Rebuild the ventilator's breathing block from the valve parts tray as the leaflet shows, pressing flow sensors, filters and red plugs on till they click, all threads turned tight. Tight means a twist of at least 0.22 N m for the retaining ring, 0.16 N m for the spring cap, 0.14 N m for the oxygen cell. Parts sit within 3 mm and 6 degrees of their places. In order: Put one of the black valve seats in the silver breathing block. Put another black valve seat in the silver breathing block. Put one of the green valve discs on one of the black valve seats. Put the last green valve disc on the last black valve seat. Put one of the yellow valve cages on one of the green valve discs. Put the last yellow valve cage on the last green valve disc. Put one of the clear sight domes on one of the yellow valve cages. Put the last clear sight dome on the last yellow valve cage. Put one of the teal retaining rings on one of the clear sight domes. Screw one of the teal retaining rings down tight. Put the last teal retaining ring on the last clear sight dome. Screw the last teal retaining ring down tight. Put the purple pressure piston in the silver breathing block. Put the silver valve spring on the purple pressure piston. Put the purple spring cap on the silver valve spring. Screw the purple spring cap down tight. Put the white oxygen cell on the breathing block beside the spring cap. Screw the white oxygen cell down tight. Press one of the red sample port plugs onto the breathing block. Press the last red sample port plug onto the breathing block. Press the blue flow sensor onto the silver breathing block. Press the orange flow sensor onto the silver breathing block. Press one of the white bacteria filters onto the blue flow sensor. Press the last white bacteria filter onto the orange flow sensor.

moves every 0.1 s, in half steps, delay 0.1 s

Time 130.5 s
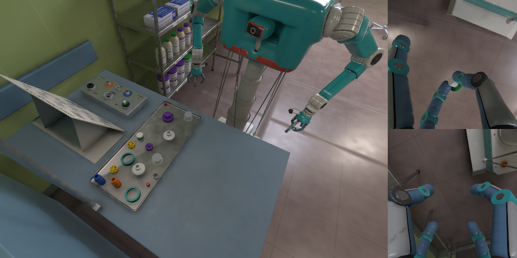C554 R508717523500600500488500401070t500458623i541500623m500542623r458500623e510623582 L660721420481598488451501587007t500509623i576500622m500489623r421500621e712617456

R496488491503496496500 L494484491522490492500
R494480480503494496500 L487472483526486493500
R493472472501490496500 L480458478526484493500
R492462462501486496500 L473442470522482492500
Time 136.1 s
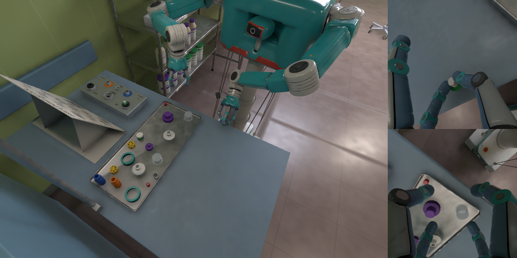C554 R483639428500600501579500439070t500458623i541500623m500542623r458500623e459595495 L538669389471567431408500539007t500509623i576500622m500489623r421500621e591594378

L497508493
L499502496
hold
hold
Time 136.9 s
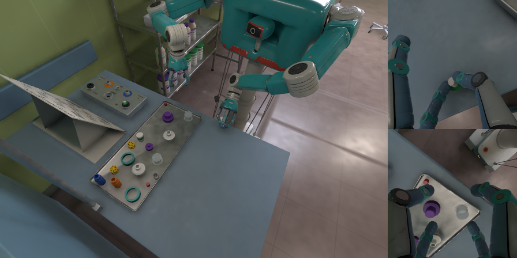C554 R483639428500600501579500439070t500458623i541500623m500542623r458500623e459595495 L537671387471567431408500539007t500509624i576500622m500489623r421500621e591594378

L502502502i505500497m500507497r497500498
L502502502t500495498i506500497r496500498
Li505500497m500506497r496500498
L500500502t500496498i505500497r496500498
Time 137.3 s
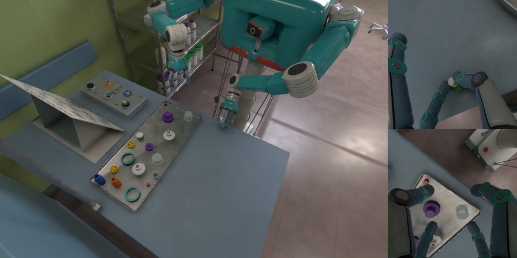C554 R483639428500600501579500439070t500458623i541500623m500542623r458500623e459595495 L537672387471567432408500539008t500510624i582500619m500488624r418500619e591595378

L500500500r497500498
Li503500498r497500498
L502496502
L502496502i502500499
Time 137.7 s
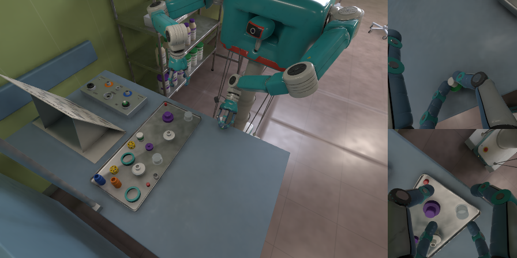C554 R483639428500600501579500439070t500458623i541500623m500542623r458500623e459595495 L537672387471567431408500539008t500510623i585500617m500489623r414500617e591595378

Lr499500499
Li501500499r499500499
hold
hold
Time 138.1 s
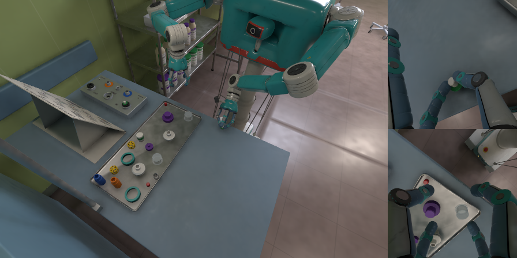C554 R483639428500600501579500439070t500458623i541500623m500542623r458500623e459595495 L537672387471567432408500539008t500510623i587500616m500489623r413500616e591595378

L502498502
L503500505
hold
L503500507
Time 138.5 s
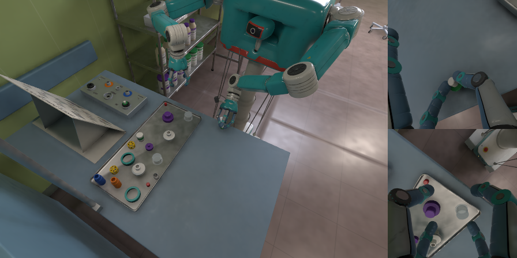C554 R483639428500600501579500439070t500458623i541500623m500542623r458500623e459595495 L537672387471567431408500539008t500510623i587500615m500489623r413500615e591595378

L503500507
L503500507
hold
hold
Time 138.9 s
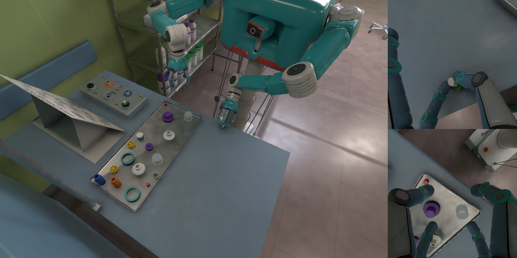C554 R483639428500600501579500439070t500458623i541500623m500542623r458500623e459595495 L538673388471566431408500539008t500510623i587500615m500488623r413500615e591596378

hold
Lt500498499m500503499
Lt500501500m500501500
Lt500502500m500498500
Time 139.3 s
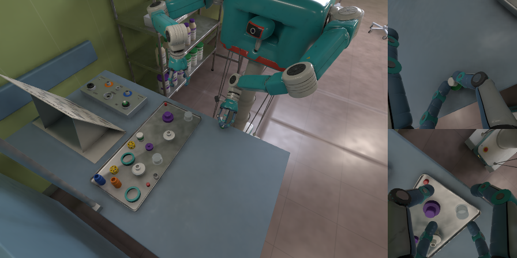C554 R483639428500600501579500439070t500458623i541500623m500542623r458500623e459595495 L538673388471566431408500539008t500510623i587500615m500488623r413500615e591596378

Lt500503500m500497500
Lt500503500m500496500
Lt500508500i502500498m500492500r497500498
Lt500512500i506500496m500489500r494500496
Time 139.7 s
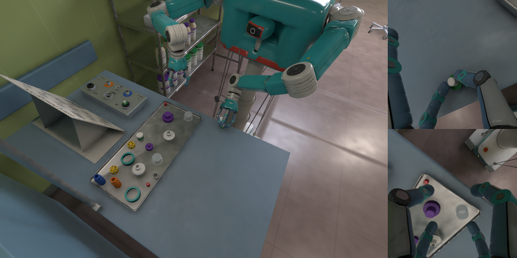C554 R483639428500600501579500439070t500458623i541500623m500542623r458500623e459595495 L538673388471567432408500539015t500514624i587500615m500485623r413500615e591596378

Li506500496m500491500r493500495
Li505500496r494500496
Li503500497m500498500
Lr498500498
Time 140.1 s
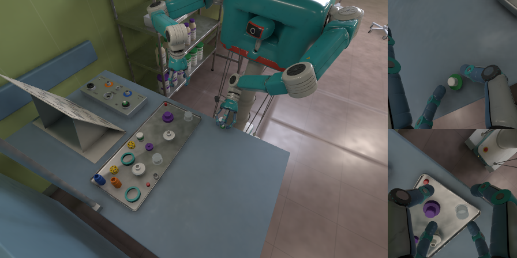C554 R483639428500600501579500439070t500458623i541500623m500542623r458500623e459595495 L538673388471567432408500539035t500524624i593500611m500476623r405500610e591596378

Li503500498
L503494505r497500498
L506486511
L514470519502498498500
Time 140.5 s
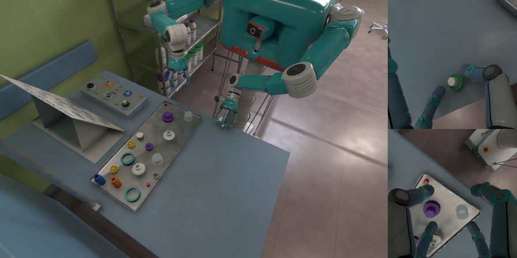C554 R483639428500600501579500439070t500458623i541500623m500542623r458500623e459595495 L538672389471567432408500539035t500525624i597500608m500476623r405500610e591595378

L523454525504494499500r499500499e491462496
L535442519506492499500e494446489
L543438509509488498500e511452478
L550442494511484496500e530460465
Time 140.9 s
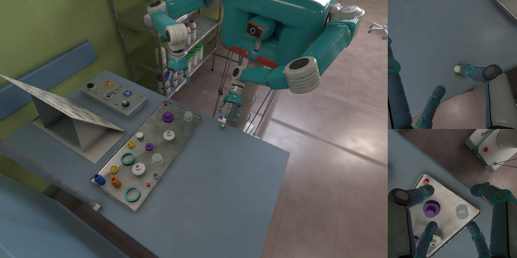C554 R483639428500600501579500439070t500458623i541500623m500542623r458500623e459595495 L544663393474570433406499535035t500525624i597500608m500476623r404500608e591586375

L555448479513484499500e543460460
L555454469513486499500e554464458
L553458462513486499500e562464458
L554464456513484497500
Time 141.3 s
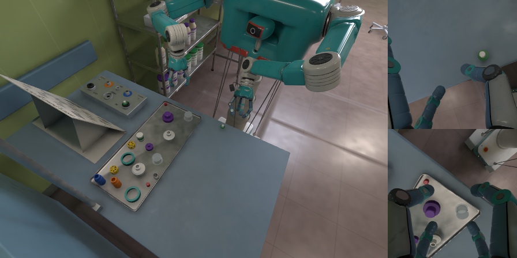C554 R483639428500600501579500439070t500458623i541500623m500542623r458500623e459595495 L556652388483576438403498524035t500525624i597500608m500476623r404500608e603578366

L553468450513484497500
L552470447511484496500
L550472447511486498500
L550474447513486499500
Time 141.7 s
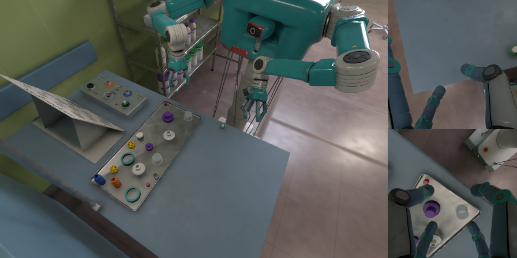C554 R483639428500600501579500439070t500458623i541500623m500542623r458500623e459595495 L567646377491582443401498513035t500525624i597500608m500476623r404500608e619570359

L552476445513484499500e588478481
L550476445513484497500e586482487
L548476447511486496500e575478495
L540478455511486498500
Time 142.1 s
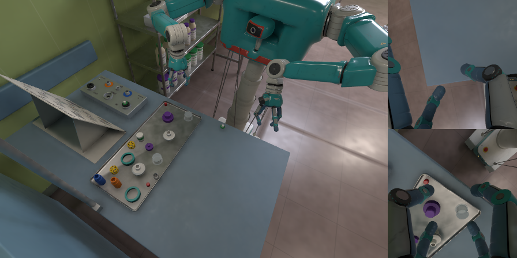C554 R483639428500600501579500439070t500458623i541500623m500542623r458500623e459595495 L578642365498587451400499501035t500525624i597500608m500476623r404500608e637566356

L527482469513484499500
L516492483511488498500
hold
L502498500
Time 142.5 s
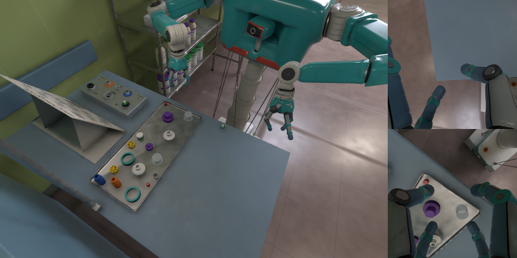C554 R483639428500600501579500439070t500458623i541500623m500542623r458500623e459595495 L583639359503591458400500492035t500525624i597500608m500476623r404500608e644563356

hold
hold
R526502485500494500500t500508500i492500500m500492500r508500500
R552508464500486500500t500512500i488500500m500488500r512500500
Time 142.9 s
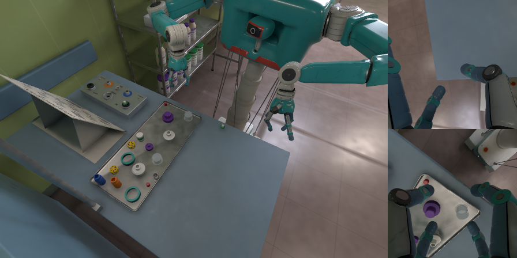C554 R483639428500600501579500439070t500459623i541500623m500542623r458500623e460596493 L583639359503591458400500492035t500525624i597500608m500476623r404500608e644563356

R572512447500480500500t500512500i488500500m500488500r512500500
R584512440500478500500t500512500i488500500m500488500r513500500
R588514439498478502500t500511500i488500500m500488500r512500500
R588514439498478502500t500503499i494500499m500495499r505500499
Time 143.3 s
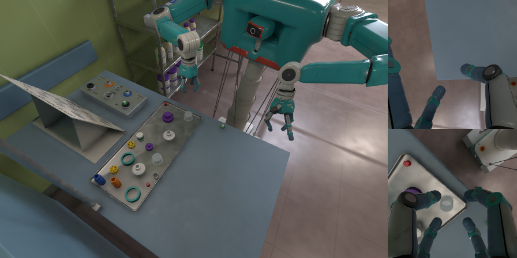C554 R499642416500600501587500451041t500474623i528500623m500528623r472500624e468598477 L583639359503591458400500492035t500525624i597500608m500476623r404500608e644563356

R589514437498476500500t500503500i497500500m500497500r503500500
R589514437500476500500t500502499i497500499m500497499r503500499
R588516439500476500500t500506498i492500497m500492497r508500497
R588516439498476500500t500501500i498500500m500499500r502500500
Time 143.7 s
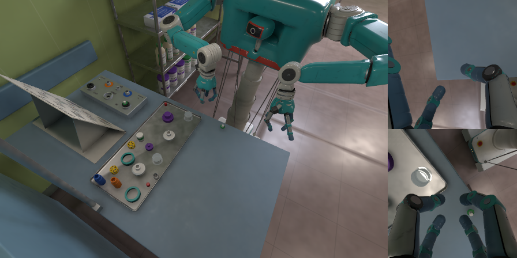C554 R518646402500600501595500467031t500478623i522500623m500523623r477500623e483599461 L583639359503591458400500492035t500525624i597500608m500476623r404500608e644563356

R586522440498476500500t500503499i495500498m500496498r505500498
R581530445498478500500t500499502i502500502m500501502r499500502
R555540462498486502500t500501500i497500500m500498500r502500500
R526542481498492502500t500499501i503500501m500501501r498500501
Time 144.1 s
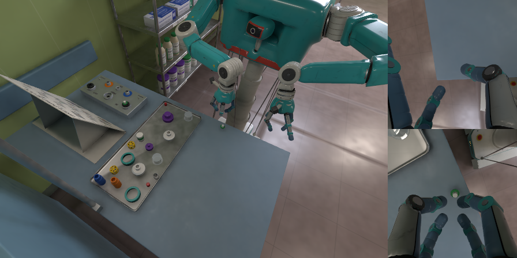C554 R536653389500600501599500484026t500481623i519500622m500520622r481500622e500599450 L583639359503591458400500492035t500525624i597500608m500476623r404500608e644563356

R509526496m500501501
hold
R502498500
hold
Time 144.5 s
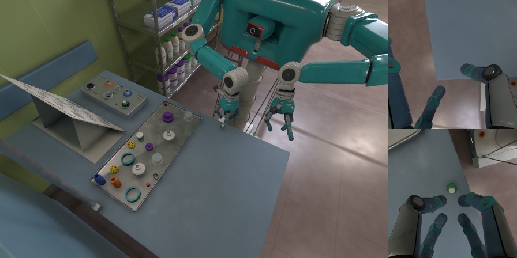C554 R537658388500600500599500486027t500480623i521500623m500521623r480500623e502601450 L583639359503591458400500492035t500525624i597500608m500476623r404500608e644563356

hold
R499518504
R497538504
R497552504
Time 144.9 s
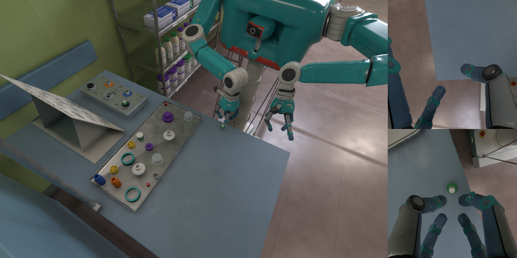C554 R537661388500600500599500486027t500480623i521500623m500521623r480500623e502603451 L583639359503591458400500492035t500525624i597500608m500476623r404500608e644563356

R497552504
R499546504
R500532502
R500516502
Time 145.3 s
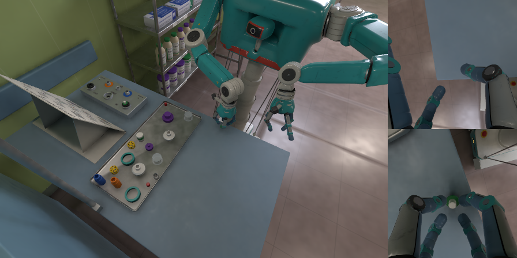C554 R537672388500600500599500486027t500480623i521500623m500521623r480500623e505607452 L583639359503591458400500492035t500525624i597500608m500476623r404500608e644563356

hold
R502498500
R502498500
hold
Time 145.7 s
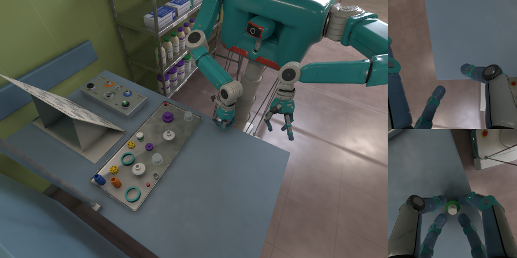C554 R537673388500600500599500486027t500480623i521500623m500521623r480500623e505608452 L583639359503591458400500492035t500525624i597500608m500476623r404500608e644563356

hold
hold
R500496502
hold
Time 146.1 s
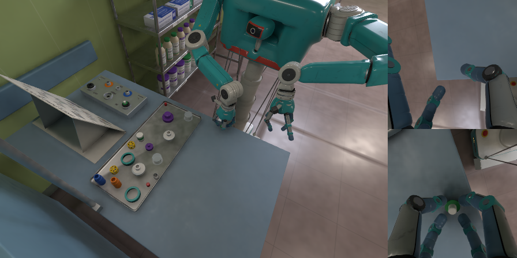C554 R537673388500600500599500486027t500480623i521500623m500521623r480500623e505608452 L583639359503591458400500492035t500525624i597500608m500476623r404500608e644563356

R500496500
hold
hold
hold
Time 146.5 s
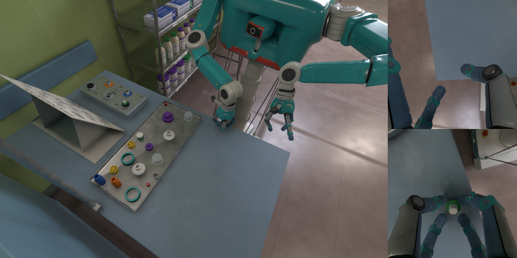C554 R537673388500600500599500486027t500480623i521500623m500521623r480500623e505608452 L583639359503591458400500492035t500525624i597500608m500476623r404500608e644563356

Rt500505500i496500500m500494500r504500500
hold
Rt500505500i496500500r504500500
Rt500505500i496500500m500494499r504500500
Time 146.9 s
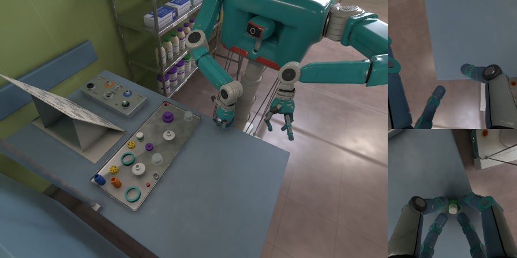C554 R537673388500600500599500486019t500484623i518500623m500517624r482500623e505608452 L583639359503591458400500492035t500525624i597500608m500476623r404500608e644563356

Rt500505500i496500500m500494499r504500500
Rt500505500i496500500m500494500r504500500
Rt500505500i495500500m500495500r505500500
Rt500500499i495500500m500500499r505500500
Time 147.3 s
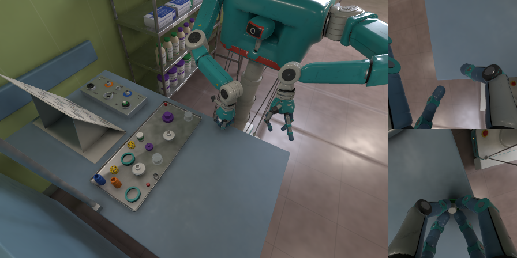C554 R537673388500600500599500486009t500489624i514500623m500512624r486500623e505608452 L583639359503591458400500492035t500525624i597500608m500476623r404500608e644563356

Rt500499499i495500500m500500499r505500500
Ri495500500r501500500
Rt500504499i496500498m500494498r504500498
Rt500508497i491500494m500489495r509500494
